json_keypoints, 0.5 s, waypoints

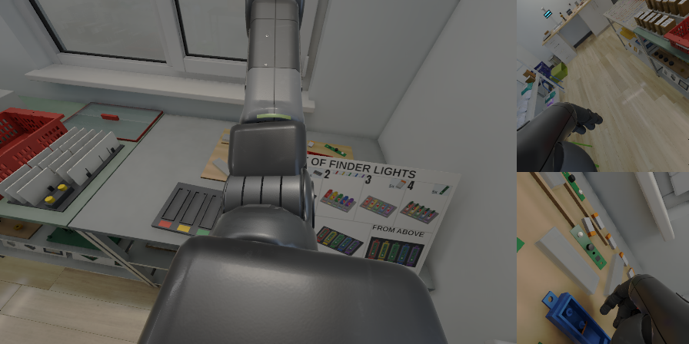R -12 -625 49, -37 4 -93, -11 -99 0, 27, tips 15 18 124, 15 76 125, 6 44 74, -10 40 66, -21 39 59. L 517 139 524, 0 0 -100, -100 0 0, 96, tips 15 12 123, 21 -106 124, 4 -106 125, -13 -107 122, -28 -104 102. Base. Head -81 47. Camera 22 -82 602, 7 -67 -74, -99 -15 4
{"right": {"points": [32.9, -630.0, 159.9, -8.9, -601.6, 48.6, -14.1, -648.2, 48.5], "thumb": [15.4, 17.8, 124.3], "index": [15.1, 75.8, 125.1], "middle": [6.2, 43.6, 73.9], "ring": [-9.8, 39.9, 66.1], "little": [-21.0, 39.2, 59.2]}, "left": {"points": [516.9, 138.5, 644.3, 458.8, 138.8, 524.3, 574.8, 138.7, 524.3], "thumb": [15.1, 12.0, 123.1], "index": [21.1, -105.7, 124.2], "middle": [4.0, -106.2, 125.3], "ring": [-12.5, -106.9, 121.5], "little": [-28.1, -104.4, 102.2]}, "base": [0.0, 0.0, 0.000], "head": [-1.420, 0.819]}

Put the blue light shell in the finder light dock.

{"right": {"points": [33.2, -629.5, 138.2, -8.4, -601.0, 26.8, -13.7, -647.8, 26.8], "thumb": [15.5, 17.7, 124.3], "index": [15.1, 75.5, 125.1], "middle": [6.2, 43.7, 73.7], "ring": [-9.8, 39.8, 66.1], "little": [-21.5, 39.4, 58.4]}, "left": {"points": [517.0, 138.8, 644.2, 458.8, 139.0, 524.3, 574.8, 138.9, 524.1]}, "base": [0.1, 0.1, 0.000]}
